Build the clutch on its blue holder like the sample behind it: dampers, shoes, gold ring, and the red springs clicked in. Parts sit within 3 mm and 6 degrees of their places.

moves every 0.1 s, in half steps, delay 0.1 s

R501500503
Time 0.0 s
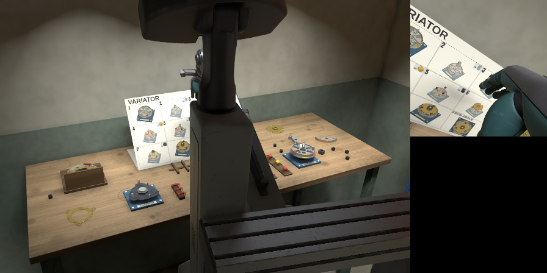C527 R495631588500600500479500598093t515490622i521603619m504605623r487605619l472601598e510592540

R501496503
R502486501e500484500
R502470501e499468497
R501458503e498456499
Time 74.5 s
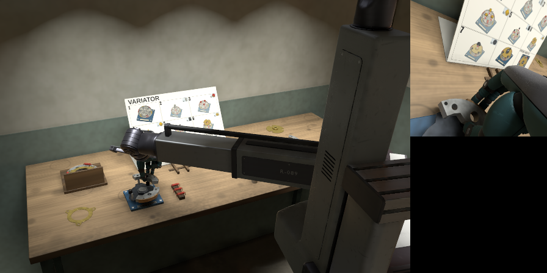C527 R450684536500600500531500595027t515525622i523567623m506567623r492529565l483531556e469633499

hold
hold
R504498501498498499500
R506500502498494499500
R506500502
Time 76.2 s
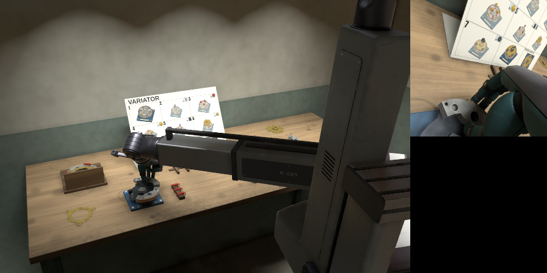C527 R451688536500600500528500596027t515525622i524567623m506567623r492529565l483531556e470636499

R502504501499500496500
R502508501500500494500
R501508503500500494500
R501508503t501521493i499491498m499489496
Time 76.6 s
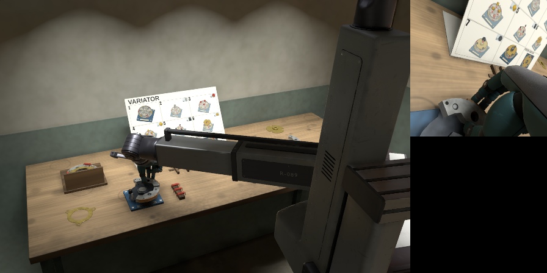C527 R451690536503600500528499596027t515525622i524567623m506567623r492529565l483531556e468638499

Rt500507498i500497499m500496499r500500499
Rt500499500i500501500m500501500r499500500l499500500
Rr499500500l500500499
Ri500501500m500501500r500500499l501500500
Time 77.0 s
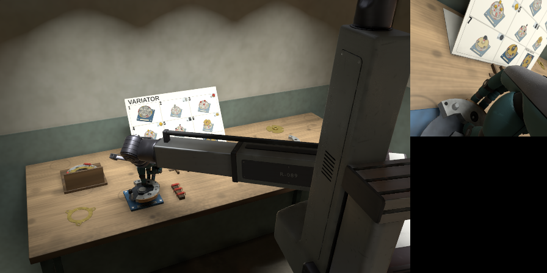C527 R451691536504600500528499596031t515523622i524569623m506569624r491529565l483531556e468638499

Rt500499500i500501500r501500500l501500500
Rt500497500i500503500m500503500
Rt500496499i500505500m500506499r500500503l500500502
Rt499496500m500505499r500499505l500500509
Ri500502500r499502509l500499509
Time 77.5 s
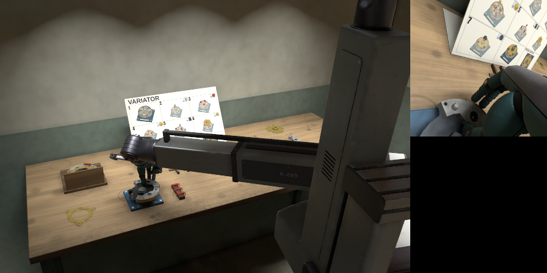C527 R451691536504600500528499596037t516522621i524573623m506574623r492528568l483531559e468638499

Rm500501500r499502507l499501507
Rm500499500r499501504l499500503
Rr500501503l500501502
Rt499497501r500501503l500501502
Rl500501505
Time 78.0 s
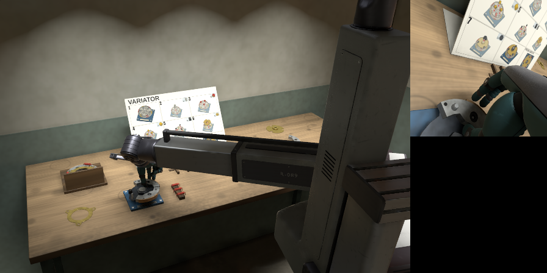C527 R451691536504600500528499596037t515522622i524574623m506574623r491531577l482532567e468638499

Rr500501502
R502492501t499496501
R501480503t499495501i500501500m500501500
R510472507t499495500i500503500m500503500
R524470516501504498500t500499499
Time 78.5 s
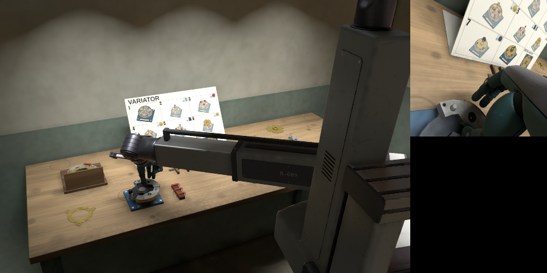C527 R451688536504600500528499596041t515518623i524574623m506574623r492531578l482532570e469635499

R548474534500510500500
R576482553500514500500
R597490566500518500500t501501500
R608496571500520500500
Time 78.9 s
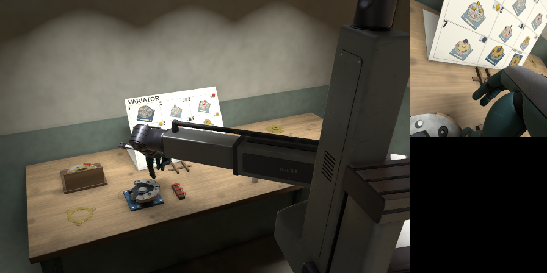C527 R464683545504600499536499593044t515518622i524577623m506577623r492531578l482532570e480631508

R611500573500520500500
R613500575500520500500
R611500575500522500500
R611500575502522501500
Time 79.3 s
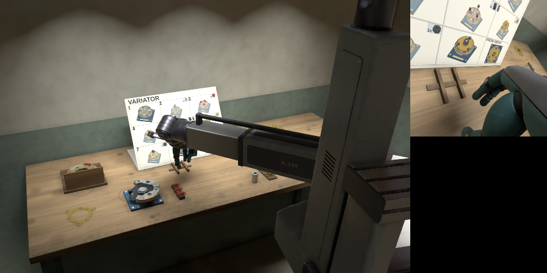C527 R489683560503600498550500587043t515518622i524577623m506577623r492531578l482532570e499631523

R611500575503520499500
R613500575501522498500
R611500575500522500500
R613500575502520501500
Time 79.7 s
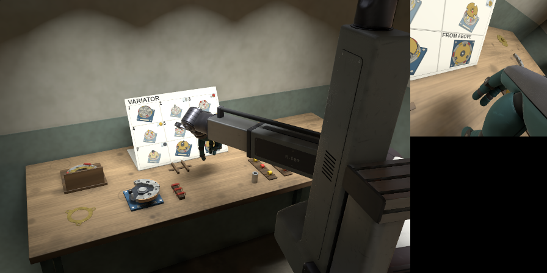C527 R513683576502600498564500577043t515518622i524577623m506577623r492531578l482532570e517631538

R613500575503520499500
R611500575501522498500
R611500575500522500500
R611500575502520501500
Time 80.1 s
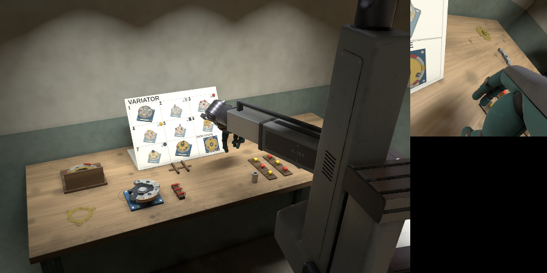C527 R538683593502600498575500566043t515518622i524577623m506577623r492531578l482532570e535631554

R613498575503520499500
R613500575503522499500
R611500575503522499500
R611500575501520498500
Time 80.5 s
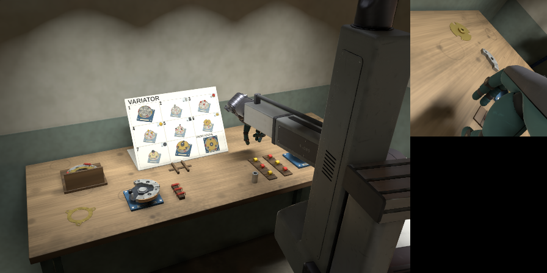C527 R563683609501600498585500553043t515518622i524577623m506577623r492531578l482532570e553631571

R611500575500520500500
R613500575502522501500
R613500575503522499500
R611500575503520499500
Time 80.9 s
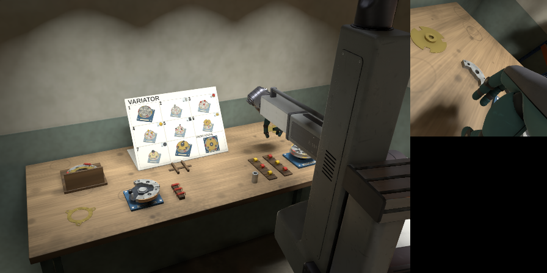C527 R588683625500600498592501538043t515518622i524577623m506577623r492531578l482532570e572631590

R606504571503520499500
R600508567503520499500
R579516554501514498500
R552522535500508500500
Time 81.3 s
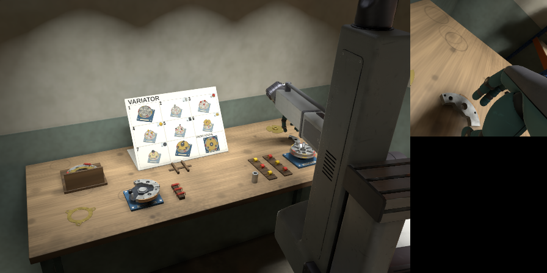C527 R611684640500600499597500524043t515519622i524577623m506577623r492531578l482532570e588633607

R526518519502506501500
R508508507503502499500
hold
hold
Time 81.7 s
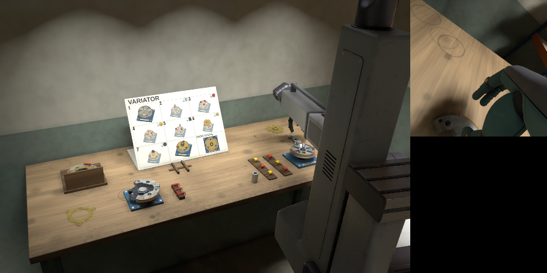C527 R616687643500600500598500521043t515519622i524577623m506577623r492531578l482532570e591635609

hold
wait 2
R498500499
hold
hold
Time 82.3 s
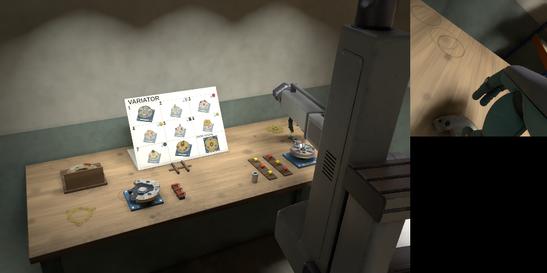C527 R615687643500600500598500521043t515519622i524577623m506577623r492531578l482532570e591636609

R501502498
R499514489500502500500
R498528480499504502500
R497536482
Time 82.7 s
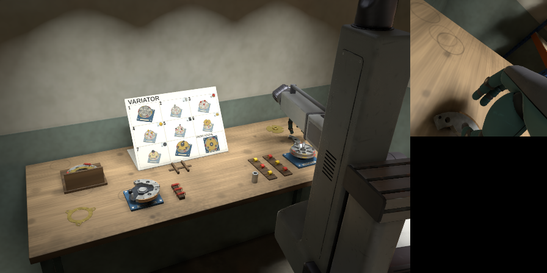C527 R615690641500600500598500519043t515519622i524577623m506577623r492531578l482532570e591638607

R497538491
R499534496
R501528498
R500514500
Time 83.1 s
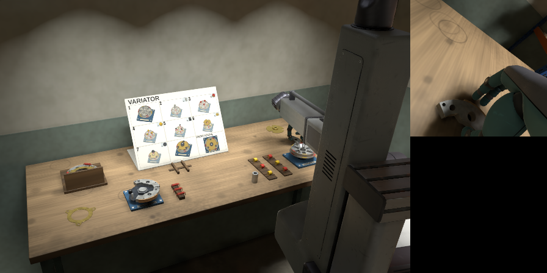C527 R615698639500600500598500519043t515519622i524577623m506577623r492531578l482532570e591645606

hold
hold
R501500503
R503500503t500501500i499498500m500499500
Rt500505500i499495500m500495500
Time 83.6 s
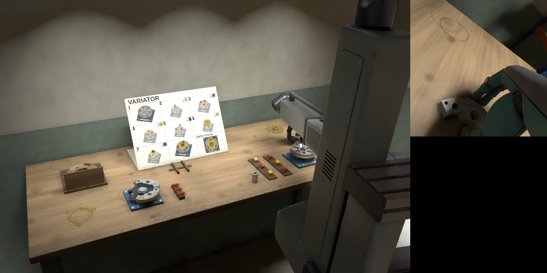C527 R615698639500600500598500519043t515519622i524576623m506576623r492531578l482532570e591645606

hold
Ri500496500m500495500
Rt500504500i500497500m500495500
Ri500497500m500495500
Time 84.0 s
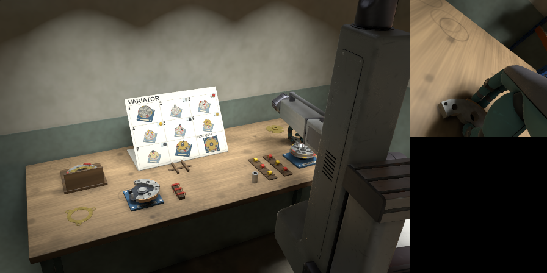C527 R615698639500600500598500519032t515523622i523571623m506570623r492531578l482532570e591645606

Rt500504500i500497500m500495500
Rt500499500i500496500m500501500
Rt500501499i501500500m500499499
Rt500511497i500497499m500494498r500499498l500500499
Rt502522493i499492498m499488496r500499496l501499497
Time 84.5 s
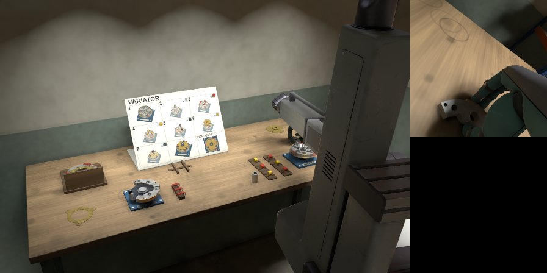C527 R615698639500600500598501519030t515524622i524569623m506569623r492531578l482532570e591645606

Rt503528490i498487497m499485495l502499496
R499496502r500499496l502500496
R500480500r500499496l502500496
R498458499r500499496l501499496
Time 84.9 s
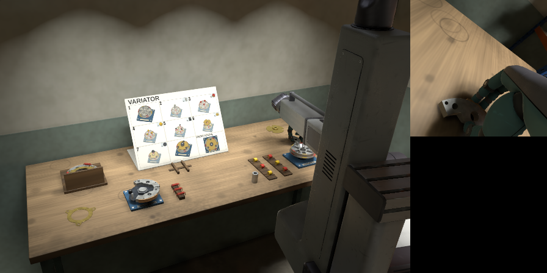C527 R615697639500600500598500519027t516526622i523568623m506568623r492530574l484531565e591644606

R488432492500494500500r500499496l501499496
R474418483500486500500r500499496l500499496
R453422469500476500500r500499496
R432440456500466500500t502525490r500499496l500500498
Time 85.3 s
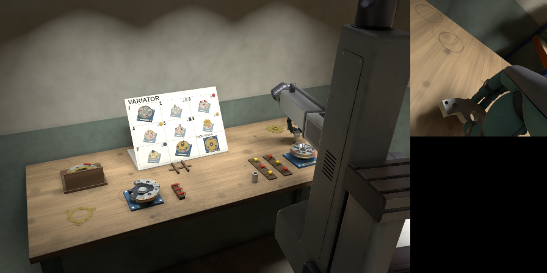C527 R608681636500600500596500529027t516526622i523568623m506568623r492529569l484530560e586630599

R413468443500456500500r500499496
R401488435500450500500
R396498430500446500500t502525491r500500497l500501499
R392500428499444502500
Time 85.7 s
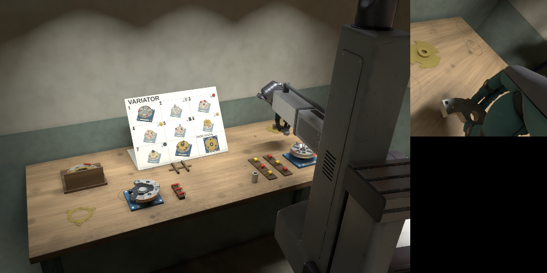C527 R587676621501600500578500563027t516526621i523568623m506568623r492528567l483530558e573626577

R394500431499446502500
R394500431499446502500m500485494r500501497
R394500429499446502500
R394498429499446502500
